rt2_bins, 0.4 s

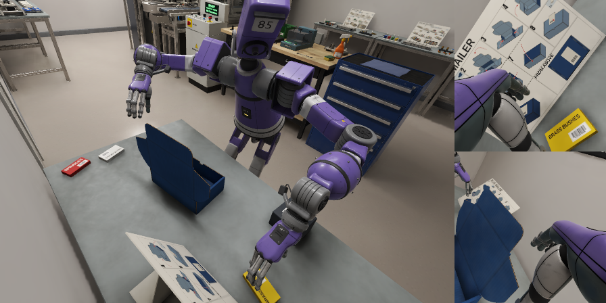R 469 -204 290, 31 21 -93, 76 53 37, 96, tips 15 -14 122, 21 107 124, 4 108 125, -13 108 121. L 603 415 139, 8 20 -98, -93 37 0, 96, tips 15 11 123, 21 -106 124, 4 -106 126, -12 -106 122. Base. Camera 921 434 739, -67 -39 -63, -57 82 10

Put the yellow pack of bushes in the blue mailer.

0 128 128 128 128 128 128 0 128 128 128 128 128 128 128 128 128 128 128 128 129 130 76 128 128 128 45 128 126 128 128 134 129 128 133 128 128 133 128 128 128 128
